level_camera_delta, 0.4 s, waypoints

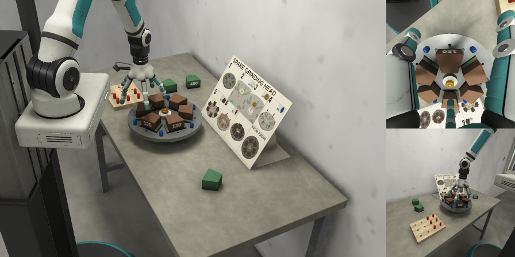R -186 909 1492, 0 100 0, 84 0 54, 158, tips 0 -89 147, 106 -35 135, 52 72 147, -53 73 147, -106 -34 135. Base. Camera 1082, 1 58 81, 100 -2 0

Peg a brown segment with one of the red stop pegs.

R496498506499498499490t500512499i507497495m496494500r504494500l494498494 B500500500
